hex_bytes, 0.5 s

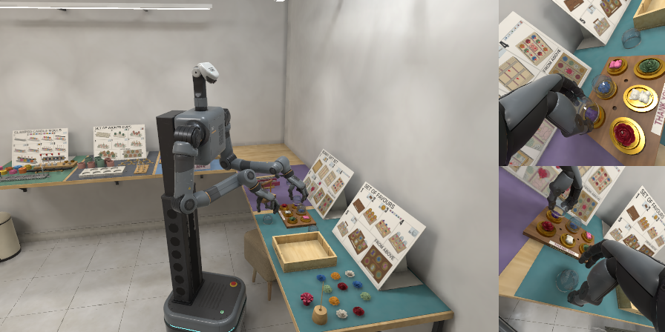R 83 796 1460, -1 100 -1, 100 1 -5, 64, tips 17 6 124, 27 87 125, 6 87 125, -13 41 67. L 263 804 1605, -1 100 1, -92 -1 39, 43, tips 17 -17 123, 26 -78 125, 6 -75 124, -14 -43 56. Base. Camera 871, 0 35 94, 100 1 0

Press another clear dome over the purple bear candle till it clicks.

80080080080080080053D80080080080080080080080080080080080080280B89E800800800B65800800800800800800800800800800800800800800800
